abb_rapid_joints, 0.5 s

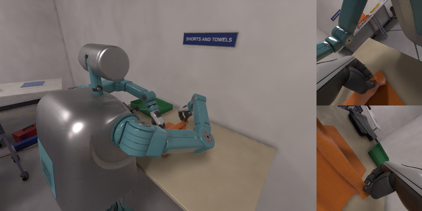R joints 73 23 -47 75 74 -76 -51, 618 -103 927, 24 -3 -97, 12 99 0, 0, tips 17 42 123, 22 57 125, 4 57 125. L joints 101 18 -96 110 93 -47 -7, 372 -72 930, 0 0 -100, 11 99 0, 2, tips 14 -40 123, 20 -57 125, 5 -57 125. Torso joints 254. Base. Camera -155 -526 1438, 69 59 -42, 66 -75 2
T_ROB_R: MoveAbsJ [72.6,23.3,-47.2,75.3,74.4,-75.7,-51.1], vmax, fine, tool0;
T_ROB_R: g_MoveTo 0.0;
T_ROB_R: Set_thumb [16.9,42.0,122.6];
T_ROB_R: Set_index [22.0,57.5,125.0];
T_ROB_R: Set_middle [4.1,56.5,124.7];
T_ROB_L: MoveAbsJ [101.0,18.1,-96.4,109.5,93.2,-47.3,-6.9], vmax, fine, tool0;
T_ROB_L: g_MoveTo 2.1;
T_ROB_L: Set_thumb [14.1,-40.1,123.1];
T_ROB_L: Set_index [19.8,-57.3,125.0];
T_ROB_L: Set_middle [4.6,-57.0,125.1];
Set_torso [254.1];
Set_base [0.0,0.0,0.0];

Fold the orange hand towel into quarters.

T_ROB_R: MoveAbsJ [71.2,18.8,-49.3,71.7,71.3,-71.8,-51.1], vmax, fine, tool0;
T_ROB_R: Set_thumb [18.4,64.5,111.2];
T_ROB_R: Set_index [19.9,39.2,116.9];
T_ROB_R: Set_middle [4.6,47.7,120.4];
T_ROB_L: MoveAbsJ [98.5,24.0,-99.4,112.2,91.6,-44.8,-11.0], vmax, fine, tool0;
T_ROB_L: g_MoveTo 0.0;
T_ROB_L: Set_thumb [18.8,-65.7,110.9];
T_ROB_L: Set_index [19.7,-38.9,117.0];
T_ROB_L: Set_middle [5.0,-47.9,120.8];
Set_torso [252.9];
Set_base [0.0,-0.1,0.0];
